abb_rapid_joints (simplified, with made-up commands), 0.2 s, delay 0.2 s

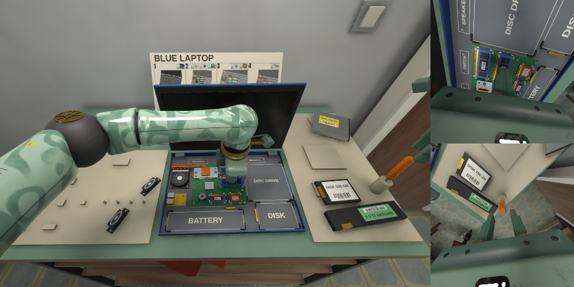R joints 67 78 -48 102 133 -130 11, 423 -474 180, 0 -1 -100, 84 -55 0, 34. L joints 85 2 -94 81 109 -101 22, 450 -53 36, 0 0 -100, -100 -2 0, 0. Torso joints 322. Base. Head -1 47. Camera 152 -1 508, 68 -1 -74, -1 -100 0
T_ROB_R: MoveAbsJ [66.9,78.4,-47.7,101.5,133.1,-129.8,10.6], v10, fine, tool0;
T_ROB_R: g_MoveTo 34.2;
T_ROB_L: MoveAbsJ [84.8,1.9,-93.8,80.9,109.4,-101.3,22.4], v10, fine, tool0;
T_ROB_L: g_MoveTo 0.0;
Set_torso [322.4];
Set_base [0.0,0.0,0.0];
Set_head [-0.8,47.3];

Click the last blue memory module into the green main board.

T_ROB_L: MoveAbsJ [84.0,1.7,-94.0,80.3,108.4,-100.8,21.8], v30, fine, tool0;
Set_base [-0.1,0.0,0.0];
Set_head [-0.9,47.3];
